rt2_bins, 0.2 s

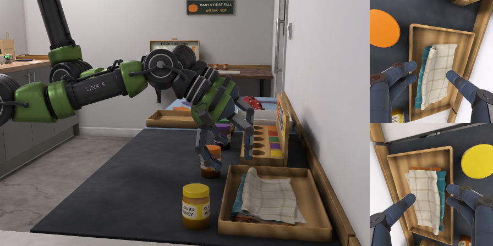R 657 -102 136, 36 0 -93, -93 1 -36, 51, tips 0 -35 146, 12 33 146, -12 33 147. L 656 105 137, 37 0 -93, 93 2 37, 48, tips 0 34 146, 12 -32 147, -12 -32 147. Base. Camera 702 -955 399, -16 96 -21, 99 17 0

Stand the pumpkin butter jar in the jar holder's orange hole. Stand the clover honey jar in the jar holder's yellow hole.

0 121 124 126 132 138 115 107 128 126 128 128 130 128 128 130 128 121 134 126 124 138 142 108 128 130 128 128 126 128 128 126 128 128 128 128
